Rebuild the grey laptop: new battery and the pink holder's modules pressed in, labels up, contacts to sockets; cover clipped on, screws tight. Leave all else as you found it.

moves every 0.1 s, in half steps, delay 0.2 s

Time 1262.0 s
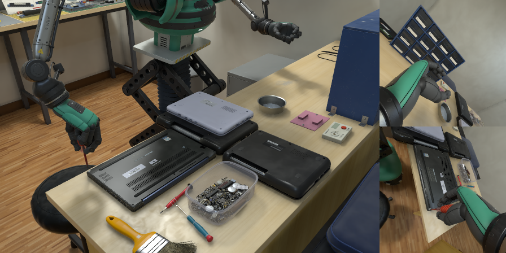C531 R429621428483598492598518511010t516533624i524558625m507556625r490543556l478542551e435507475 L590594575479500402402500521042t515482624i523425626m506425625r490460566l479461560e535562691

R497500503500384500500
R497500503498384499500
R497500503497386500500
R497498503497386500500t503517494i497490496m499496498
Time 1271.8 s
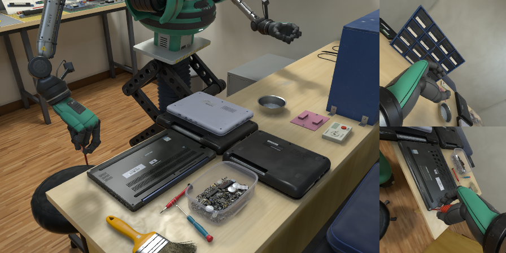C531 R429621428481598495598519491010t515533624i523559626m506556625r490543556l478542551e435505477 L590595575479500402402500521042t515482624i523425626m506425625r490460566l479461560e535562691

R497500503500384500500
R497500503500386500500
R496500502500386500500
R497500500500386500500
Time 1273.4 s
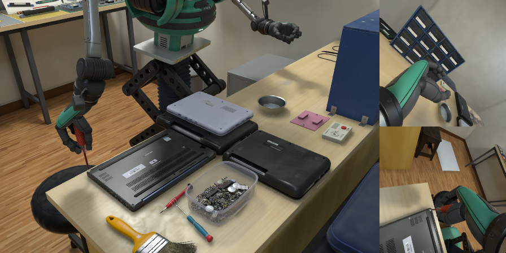C531 R428622429517598507401517501010t515533624i523559626m506556625r490543556l478542551e445501475 L590594575479500402402500521042t515482624i523425626m506425625r490460566l479461560e535562691

hold
R502506501t501517494i499490496m500497499
R502510501
R500508500
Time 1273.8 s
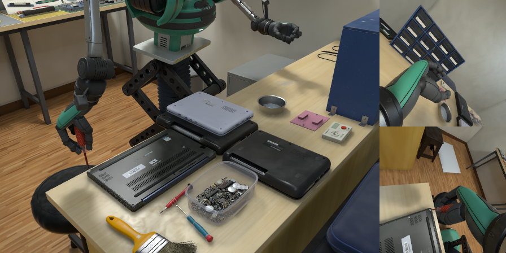C531 R428622429517598507401517500010t515533624i523559626m506556625r490543556l478542551e445500475 L590594575479500402402500521042t515482624i523425626m506425625r490460566l479461560e535562691

hold
hold
R500502500498502499500
R502502501500514500500
R503504503500530500500
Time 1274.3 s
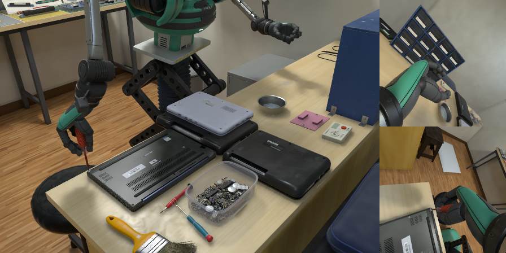C531 R428623429517598507401517500010t515533624i524559625m506557625r490543556l478542551e445501474 L590595575479500402402500521042t515482624i523425626m506425625r490460566l479461560e535562691

R503504503500546500500
R503504503501558498500
R503504503501570498500
R503504503503580500500
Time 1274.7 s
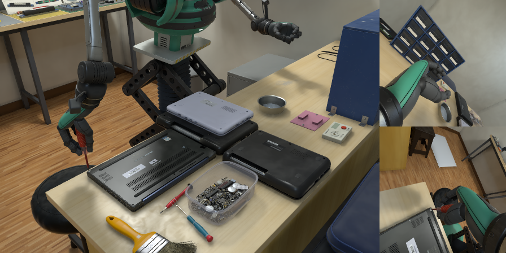C531 R428623429518598503403517520009t515533624i524559625m506557625r490543556l478542551e444503473 L590595575479500402402500521042t515482624i523425626m506425625r490460566l479461560e535562691

R503504503503584500500t503516494m500496498
R502504501500580500500
R502504501500570500500
R502504501501556498500
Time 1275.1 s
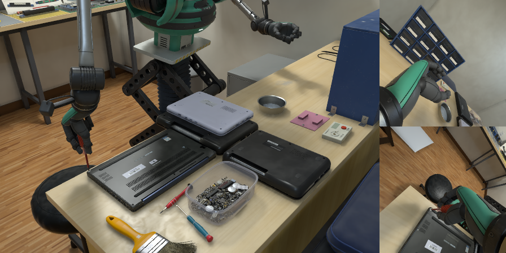C531 R429623429517598493428517567009t515533624i524558625m506557625r490543556l478542551e442507470 L590595575479500402402500521042t515482624i523425626m506425625r490460566l479461560e535562691

R500504500501532498500
hold
R500504500
hold
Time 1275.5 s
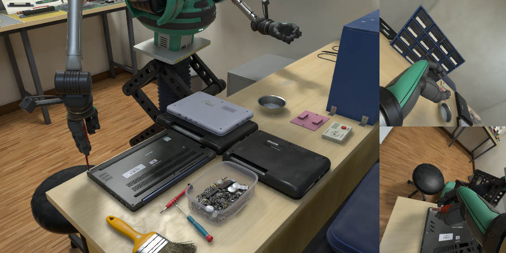C531 R429623429513598487459517590009t515533624i524558625m506556625r490543556l478542551e440510469 L590595575479500402402500521042t515482624i523425626m506425625r490460566l479461560e535562691

R500504500500502500500
R500504500502514501500
R501506498502530501500
R503506500500546500500
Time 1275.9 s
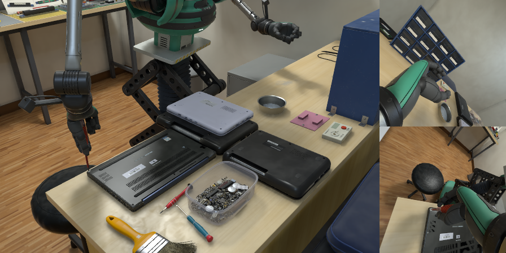C531 R429623429513598487461517591009t515533624i524558625m506556625r490543556l478542551e440510469 L590595575478500402402500522042t515482624i523425626m506425625r490460566l479461560e535562691

R503504500500558500500
R501504498501570498500
R501504498501580498500
R503506497500584500500
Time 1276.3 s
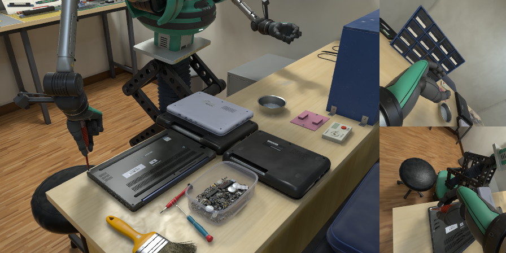C531 R429623429507598483495517598009t515533624i524558625m506556625r490543556l478542551e439512469 L590595575479500402402500521042t515482624i523425626m506425625r490460566l479461560e535562691

R503504497500582500500
R501504498501570498500
R501504498501556498500
R501504498500532500500
